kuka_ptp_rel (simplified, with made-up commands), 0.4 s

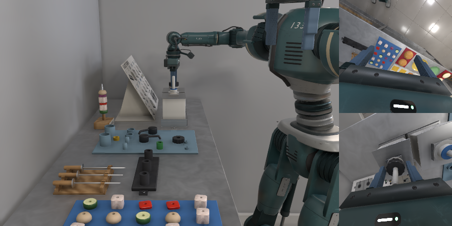R joints 113 102 -112 94 -95 91 -164, 306 -593 1038, -1 0 -100, 39 92 0, 56. L joints 149 67 -116 106 119 -112 39, 351 348 1294, 0 0 -100, 0 100 0, 110. Torso joints 493. Base. Camera 763 942 1341, -26 -93 -27, -96 27 0

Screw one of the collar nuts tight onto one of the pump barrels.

R: PTP_REL {A1 -0.01, A2 0.03, A3 0.02, A4 0.02, A5 0.02, A6 -0.02, A7 -0.28}
R: GRIP(41.1)
